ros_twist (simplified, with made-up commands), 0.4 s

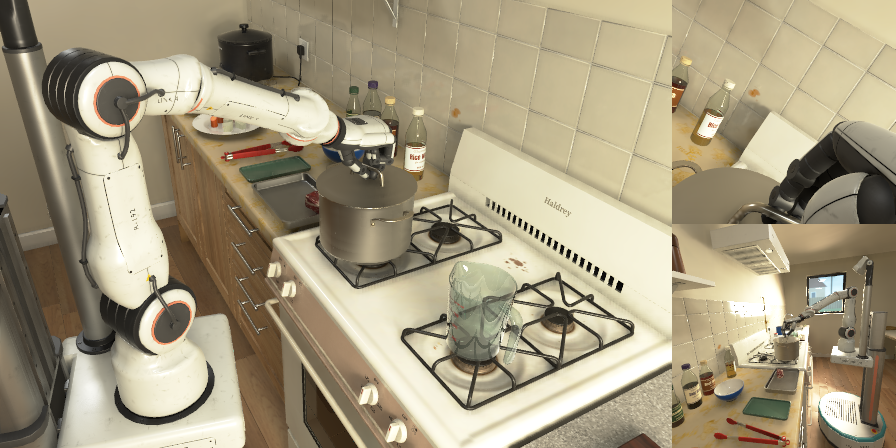R 538 353 223, 27 24 -93, 86 38 35, 0, tips 22 61 174, 33 73 176, 8 70 176, -14 61 80, -31 59 73. Base. Camera 164 -775 793, 22 83 -51, 97 -25 0

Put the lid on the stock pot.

twist: {linear: {x: 0.000, y: 0.000, z: 0.000}, angular: {x: 0.00, y: 0.00, z: 0.00}}
gripper: {position: 0.022}
thumb: {thumb_x: -0.005, thumb_y: -0.081, thumb_z: 0.017}
index: {index_x: 0.007, index_y: 0.053, index_z: 0.009}
middle: {middle_x: 0.002, middle_y: 0.052, middle_z: 0.008}
ring: {ring_x: 0.000, ring_y: -0.006, ring_z: 0.016}
little: {little_x: 0.000, little_y: -0.006, little_z: 0.016}
cmd_vel: {linear: {x: 0.000, y: 0.000}, angular: {z: 0.000}}
